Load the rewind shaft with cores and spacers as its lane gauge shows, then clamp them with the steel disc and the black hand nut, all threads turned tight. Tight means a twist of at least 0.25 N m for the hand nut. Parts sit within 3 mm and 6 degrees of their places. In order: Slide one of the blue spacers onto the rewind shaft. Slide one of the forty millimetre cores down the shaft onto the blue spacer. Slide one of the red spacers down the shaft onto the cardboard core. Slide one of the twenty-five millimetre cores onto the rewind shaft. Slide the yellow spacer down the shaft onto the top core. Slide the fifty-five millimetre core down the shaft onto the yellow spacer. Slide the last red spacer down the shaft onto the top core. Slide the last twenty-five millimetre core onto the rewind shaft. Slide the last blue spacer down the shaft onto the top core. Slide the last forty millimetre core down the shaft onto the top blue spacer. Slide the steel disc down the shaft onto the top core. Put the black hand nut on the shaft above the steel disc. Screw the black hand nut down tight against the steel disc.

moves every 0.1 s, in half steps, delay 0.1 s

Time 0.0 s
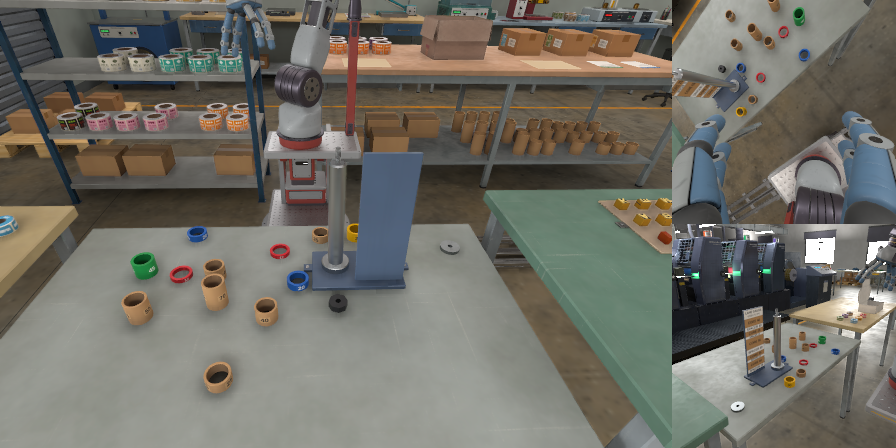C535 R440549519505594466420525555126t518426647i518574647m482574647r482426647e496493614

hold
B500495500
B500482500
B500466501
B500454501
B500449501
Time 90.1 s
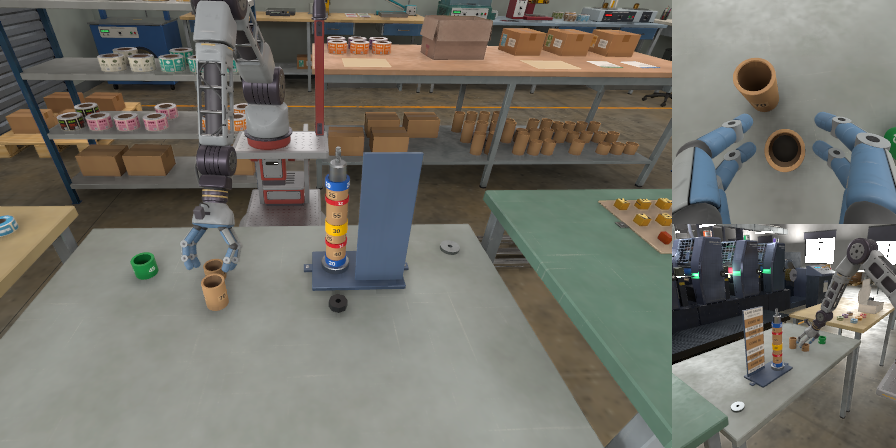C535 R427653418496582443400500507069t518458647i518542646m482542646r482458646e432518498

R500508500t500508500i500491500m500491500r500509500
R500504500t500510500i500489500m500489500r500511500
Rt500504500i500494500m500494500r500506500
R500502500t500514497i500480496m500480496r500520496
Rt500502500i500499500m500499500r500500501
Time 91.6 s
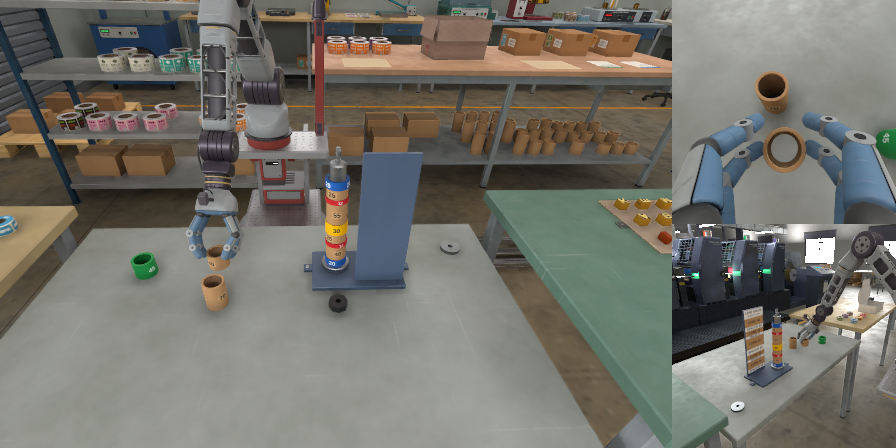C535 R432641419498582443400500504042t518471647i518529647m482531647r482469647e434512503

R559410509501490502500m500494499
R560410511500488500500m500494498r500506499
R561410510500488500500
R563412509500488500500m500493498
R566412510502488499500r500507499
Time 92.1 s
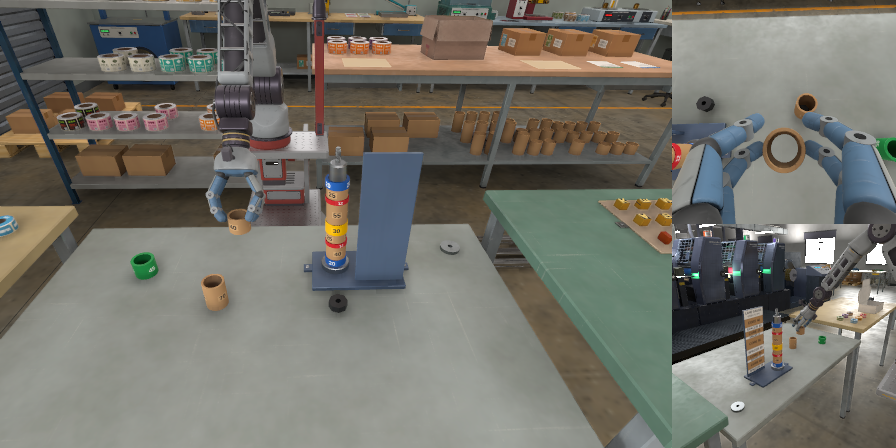C535 R446619421503582443400500494042t518471647i518529647m482530647r482469647e441498521

R566412510502490499500
R565414508500488500500
R567416507500486500500m500493499r500508499
R568416509500488500500m500492499
R570418510500488500500m500492498r500508498
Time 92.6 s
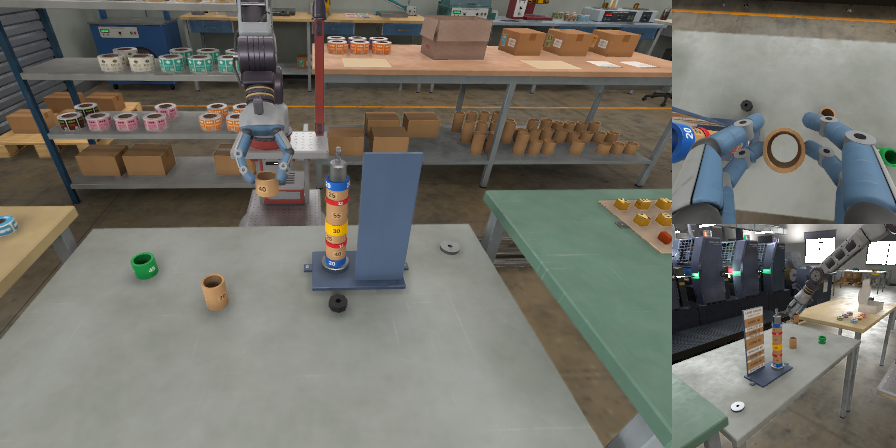C535 R466593425510582444402500482042t518471647i518529647m482530647r482469647e445491536

R572420509500486500500r500508498
R576424508500486500500m500491498r500509498
R579426506500486500500
R584436506500484500500r500509498
R587446507499484498500
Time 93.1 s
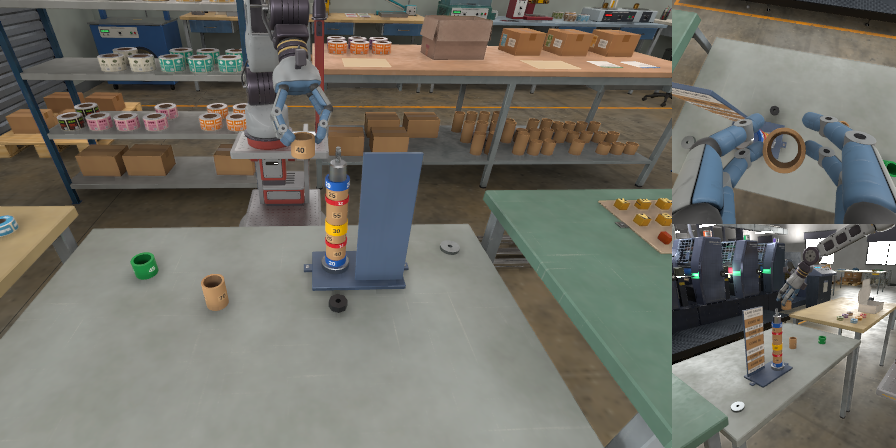C535 R487572427517583446405499469042t518471647i518529647m482530647r482470647e448488545

R580470503501486497500m500490498
R566492501502488499500r500510498
R537502499500492500500
hold
Rm500489498
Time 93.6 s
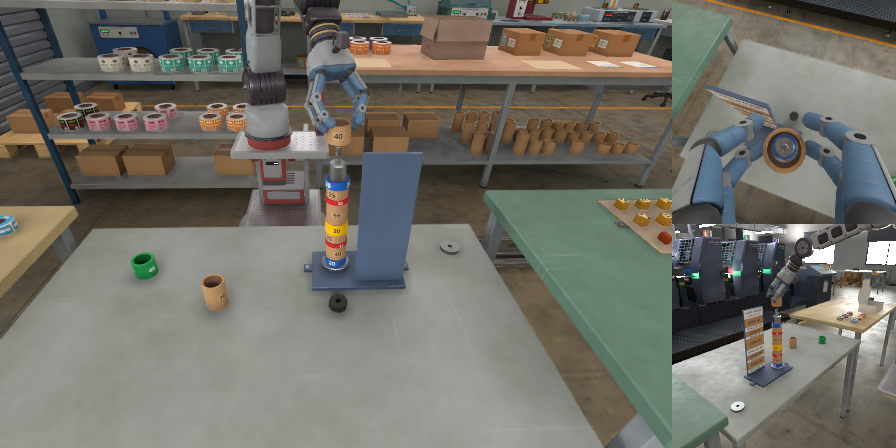C535 R504566429522583448408500460042t518471647i518529647m482530647r482470647e452489544

Rr500511498
R500504500
R500524500499500498500m500489498
R500542500497500499500
R499548498497500499500m500488498r500511497
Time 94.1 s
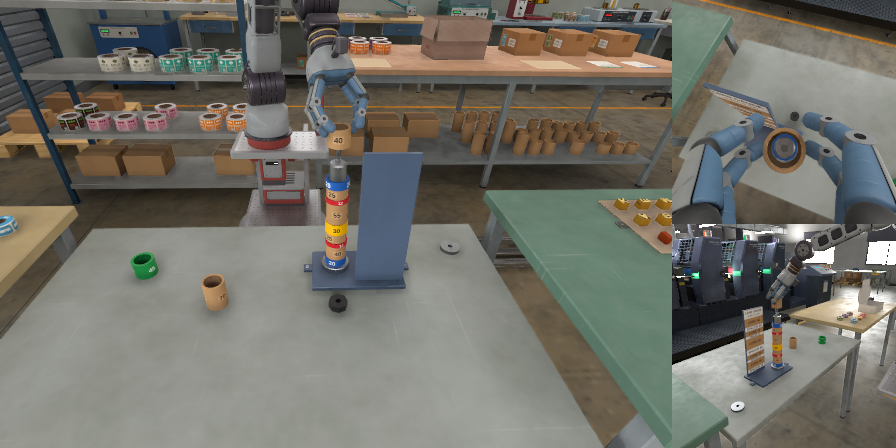C535 R503570428523582448409500460042t518471647i518529647m482530647r482470647e452489543

R500544500
R500536500r500512497
R501526502
R500528500
R500532500m500487498
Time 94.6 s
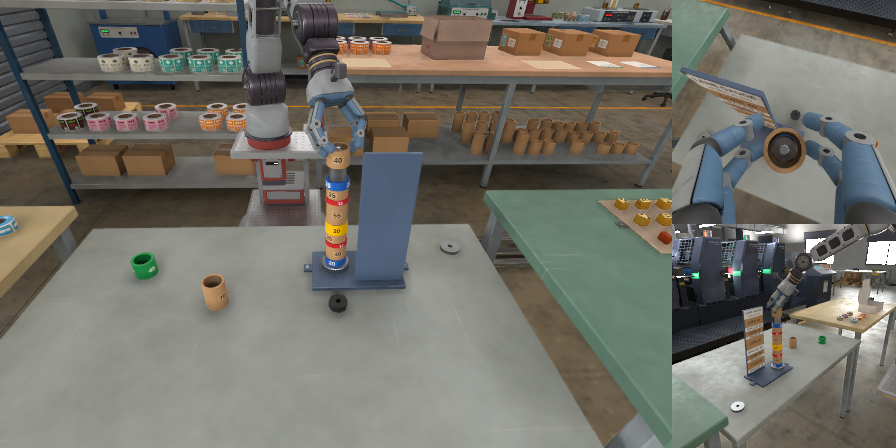C535 R503580428523582447409500460042t518471647i518529647m482530647r482470646e454490540

R500534500m500487497
R500530500t500499500i500502500m500488497r500510498
R500520500t500495500i500505500m500492498r500506499
Rt500492500i500509500m500497498r500502499
Rt500490500i500511500m500502499r500497499
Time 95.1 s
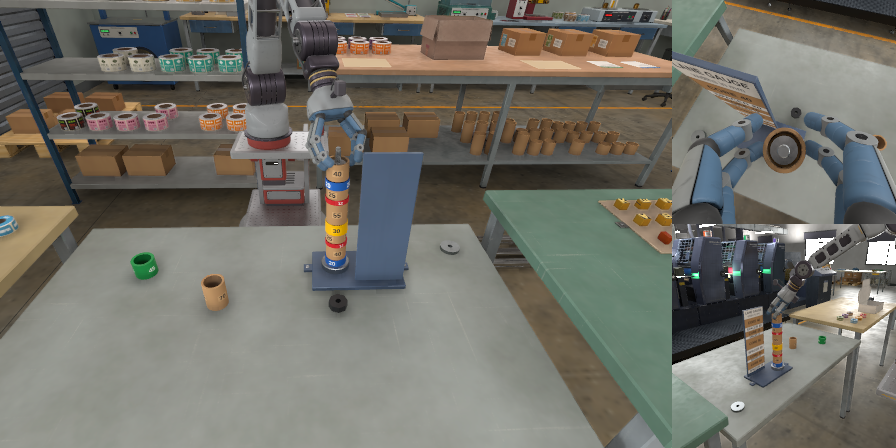C535 R503587428523582447409500460046t518469647i518530647m482530647r482470646e455491538

Ri500508500m500504499r500495499
Rm500505500r500494500
Rm500507500r500493501
R499500503m500507501r500494501
R492494526
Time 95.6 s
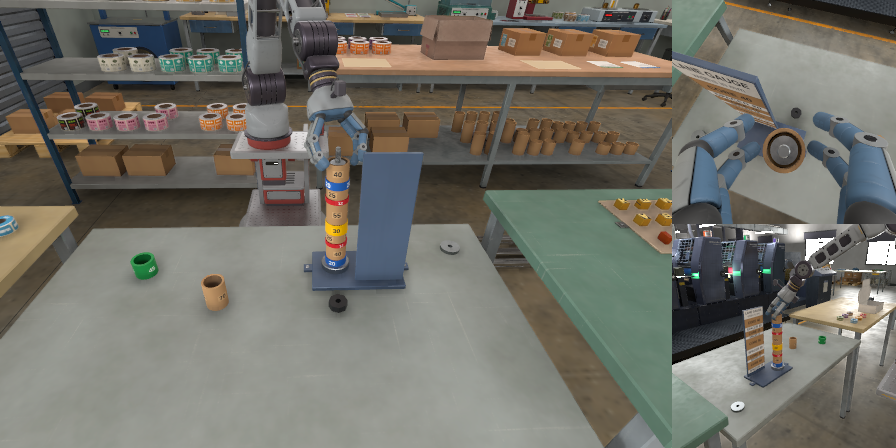C535 R503587428523582447409500460065t518459647i518541647m482536646r482463646e455491538

R486486552500498500500
R501478576503494501500
R525478585505490502500
R553490579508484503500
R572510564511480506500t500502500i500498500m500498500r500502500
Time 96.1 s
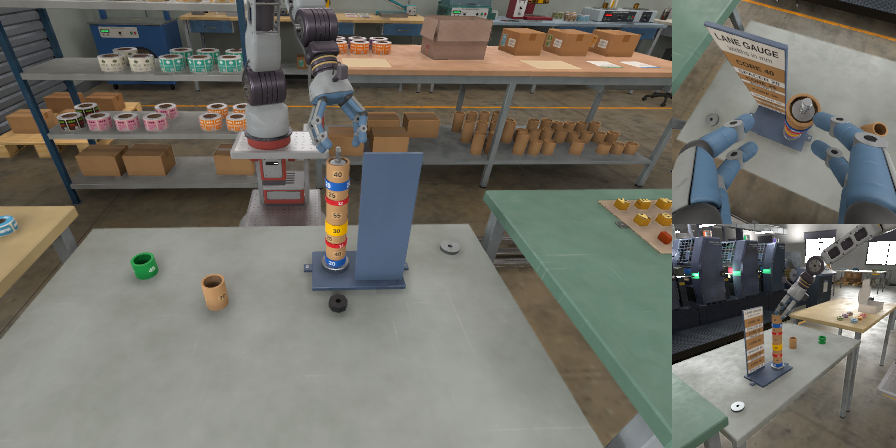C535 R506582446526583450411500455066t518459647i518541647m482540647r482459647e451487550

R584534546515480509500t500504499i500495499m500495499r500505499
R586548531515482509500t500510498i500486498m500486498r500514498
R587560518515480509500t500502500i500497500m500497500r500503500
R585564513513476510500t500497501i500503501m500504501r500496501
R582568507513474510500t500495501m500507501
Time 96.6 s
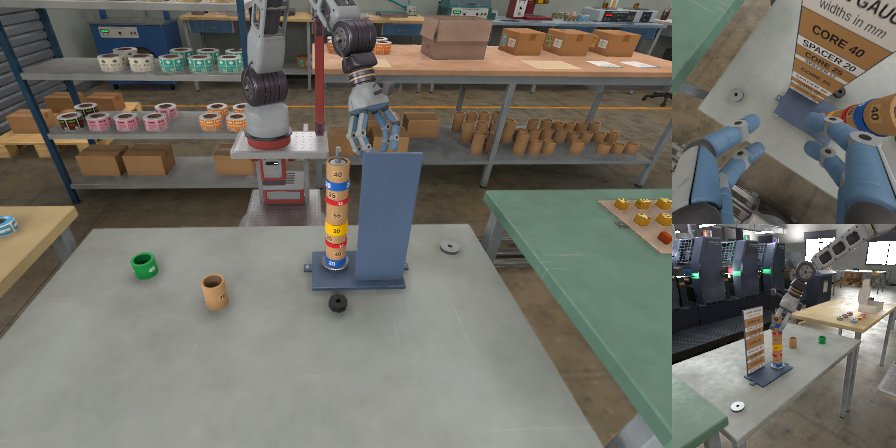C535 R528594456526590466421500438052t518465646i518533646m482533646r482467646e461490545

R579568504513474510500i500504500
R577572501511474510500
R576574499511476510500
R574578498512478512500
R572580499510478513500
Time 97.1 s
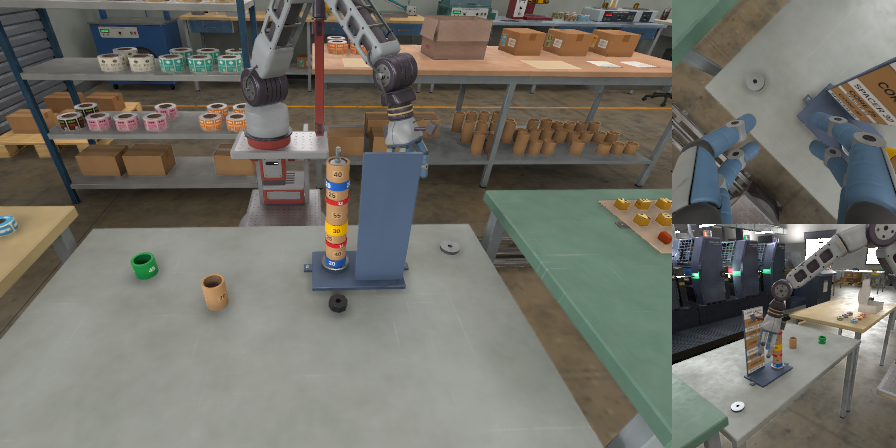C535 R547612458523595481436500423061t518461647i518538646m482538647r482462647e479503530

R569582498508478514500
R568582496508478514500
R567584494508478514500
R567584492508478514500
R568584489507478515500
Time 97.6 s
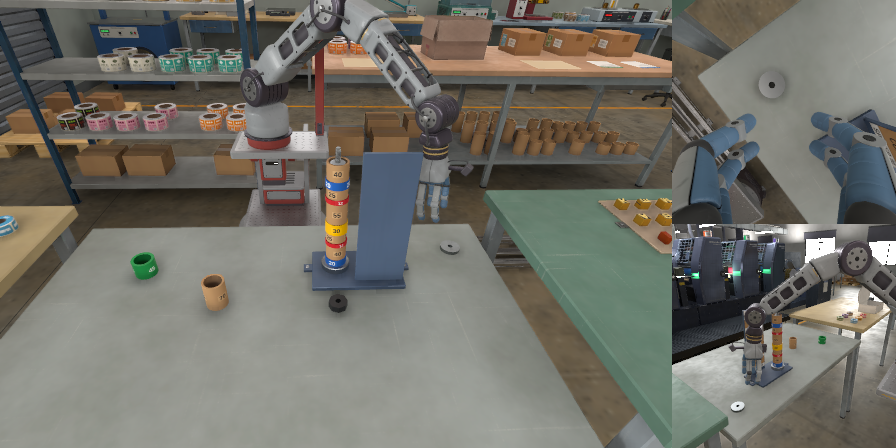C535 R568637458511599495456500410061t518461647i518538646m482538647r482462647e499525518

R566580490506480513500
R557568490505484511500
R544552491502488510500
R524528494
R507508497500498500500
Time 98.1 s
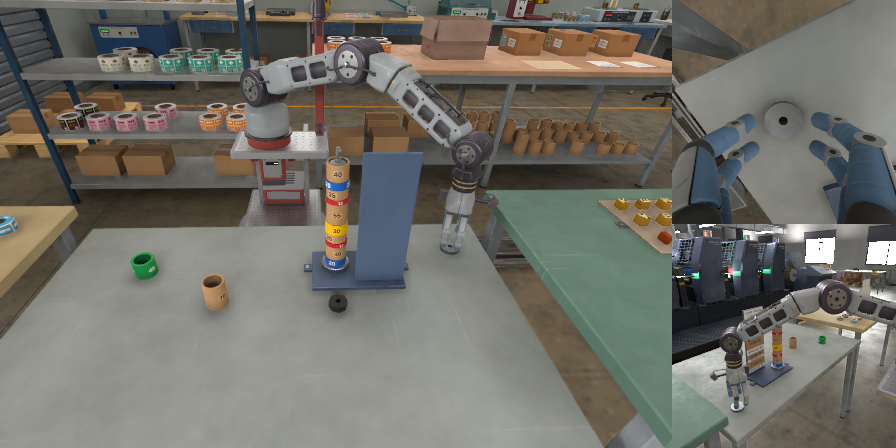C535 R583655456499600500470500404061t518461647i518538646m482538647r482462647e515555511

hold
hold
R502516499
R502530499
R502534499
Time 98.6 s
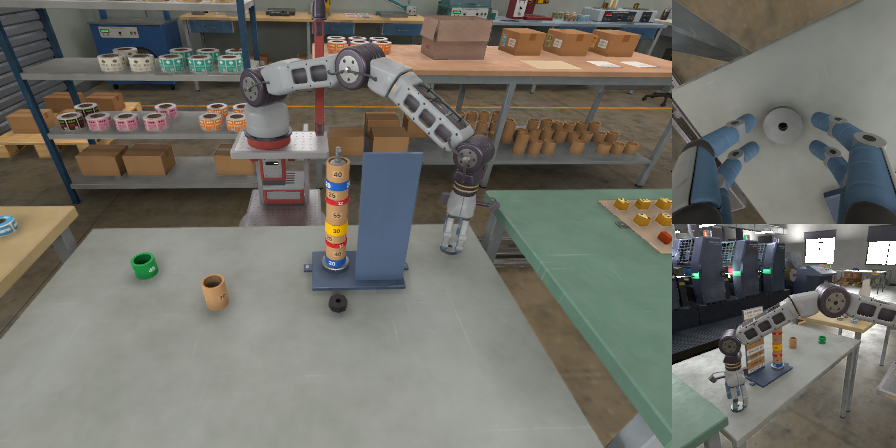C535 R583656455500600500471500404061t518461647i518538646m482538647r482462647e516558511

R502522499
R500518500
R500510500
hold
hold
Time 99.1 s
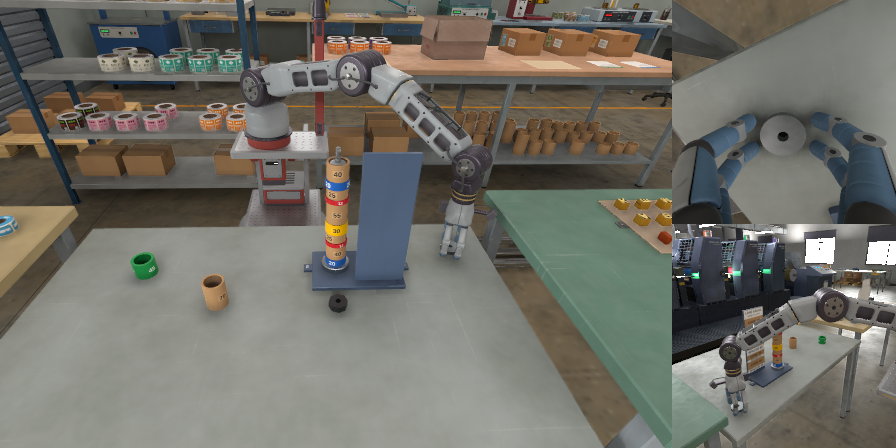C535 R583662455500600500471500404061t518461647i518538646m482538647r482461647e517562510

Rt500504500i500497500m500496500r500504500
Rt500507500i500493500m500493500r500507500
Rt500510500i500490500m500490500r500511500
Rt500511500i500489500m500489500r500512500
Ri500489500m500489500r500512500
Rt500505500i500495500m500495500r500505500
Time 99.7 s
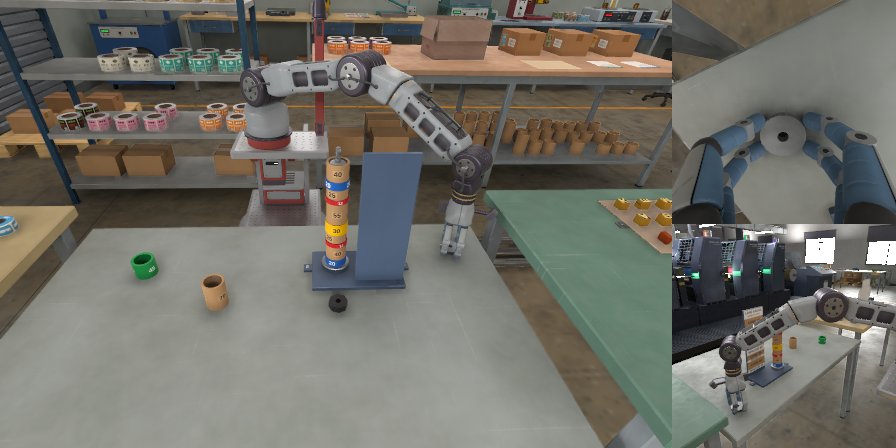C535 R583662455500600500471500404038t518473647i518528646m482528647r482471647e517562510

Rt500500499i500496500m500500499r500499500
Rt500513496i500484495m500482494r500517495
R500498500t500524490i500468486m500466485r500533486
R497490499t500532485i500459477m500456477r500545477
R493470499
